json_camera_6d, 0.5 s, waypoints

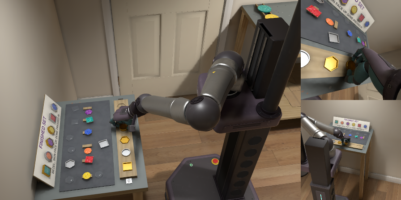R -118 123 1394, 6 59 81, -96 -20 21, 19, tips 17 23 106, 17 70 108, 6 44 67, -10 41 60, -22 41 54. Base. Camera 1917, -1 -71 -70
{"arm": {"position": [-0.118, 0.123, 1.394], "rotation": [-0.287, 0.785, -0.549, -0.956, -0.200, 0.214], "gripper": 0.019, "thumb": [0.017, 0.023, 0.106], "index": [0.017, 0.070, 0.108], "middle": [0.006, 0.044, 0.067], "ring": [-0.010, 0.041, 0.060], "little": [-0.022, 0.041, 0.054]}, "base": [0.000, 0.000, 0.000]}

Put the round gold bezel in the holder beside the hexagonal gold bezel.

{"arm": {"position": [-0.118, 0.125, 1.393], "rotation": [-0.287, 0.785, -0.549, -0.956, -0.200, 0.214], "gripper": 0.017, "thumb": [0.017, 0.024, 0.106], "index": [0.017, 0.068, 0.108], "middle": [0.006, 0.044, 0.067], "ring": [-0.010, 0.041, 0.060], "little": [-0.021, 0.040, 0.055]}, "base": [0.000, 0.000, 0.000]}
